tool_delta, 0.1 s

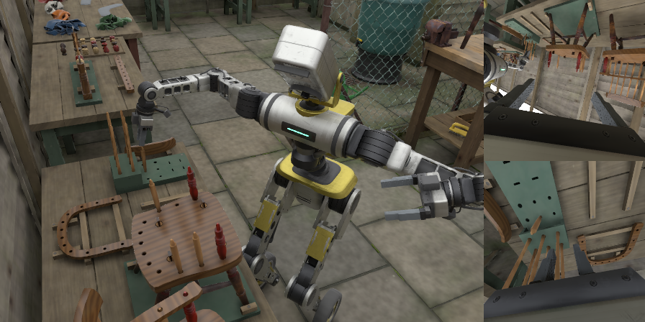R -375 847 1305, -23 97 -10, 38 0 -92, 34. L 370 616 715, -92 34 20, -21 0 -98, 110. Base. Camera 1089, 2 58 81, 100 -3 0

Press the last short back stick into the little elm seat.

R511447523501499500500 L500500500
